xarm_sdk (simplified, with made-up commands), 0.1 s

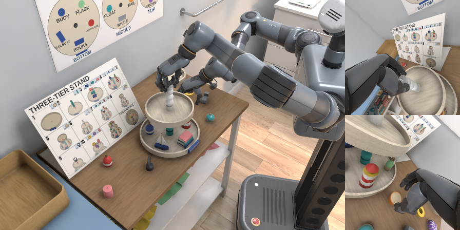R 544 -40 71, 0 0 -100, 100 0 0, 49, tips 17 14 124, 26 79 125, 6 80 124, -13 40 67. L 600 121 269, -1 0 -100, -83 -56 1, 22, tips 17 -27 124, 25 -65 124, 6 -66 125, -13 -40 62. Base. Camera 393 1018 970, 16 -72 -68, -98 -21 0
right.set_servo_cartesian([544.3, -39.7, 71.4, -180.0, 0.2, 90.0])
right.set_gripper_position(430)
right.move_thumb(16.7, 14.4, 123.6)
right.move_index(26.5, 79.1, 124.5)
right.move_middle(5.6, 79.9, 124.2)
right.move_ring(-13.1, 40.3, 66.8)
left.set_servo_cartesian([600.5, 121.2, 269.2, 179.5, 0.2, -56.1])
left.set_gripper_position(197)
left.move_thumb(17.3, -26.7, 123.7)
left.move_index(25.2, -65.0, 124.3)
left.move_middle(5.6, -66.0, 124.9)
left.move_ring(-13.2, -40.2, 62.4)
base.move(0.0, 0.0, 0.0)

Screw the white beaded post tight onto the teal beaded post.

right.set_servo_cartesian([544.7, -40.1, 71.1, -180.0, 0.3, 89.9])
right.set_gripper_position(431)
right.move_thumb(16.8, 14.2, 123.6)
right.move_index(26.4, 79.2, 124.5)
right.move_ring(-13.2, 40.3, 66.9)
left.set_servo_cartesian([600.3, 120.7, 270.1, 180.0, -0.3, -85.3])
left.set_gripper_position(63)
left.move_thumb(17.8, -44.3, 118.7)
left.move_index(24.2, -57.6, 122.3)
left.move_middle(5.6, -56.9, 121.5)
left.move_ring(-13.2, -40.2, 59.4)
